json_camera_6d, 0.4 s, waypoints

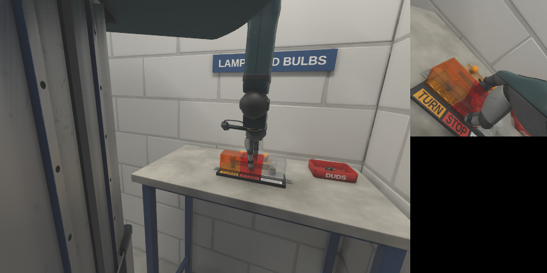R 166 89 648, 3 97 22, 36 -22 91, 50, tips 15 13 124, 24 78 125, 7 78 124. Base. Camera 1164, 3 -97 -23
{"arm": {"position": [0.166, 0.089, 0.648], "rotation": [-0.932, -0.056, 0.359, 0.362, -0.215, 0.907], "gripper": 0.050, "thumb": [0.015, 0.013, 0.124], "index": [0.024, 0.078, 0.125], "middle": [0.007, 0.078, 0.124]}, "base": [0.000, 0.000, 0.000]}

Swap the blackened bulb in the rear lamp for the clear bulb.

{"arm": {"position": [0.165, 0.088, 0.646], "rotation": [-0.932, -0.058, 0.358, 0.362, -0.207, 0.909], "gripper": 0.036, "thumb": [0.020, 0.064, 0.104], "index": [0.021, 0.052, 0.119], "middle": [0.006, 0.053, 0.116]}, "base": [0.000, 0.000, 0.000]}
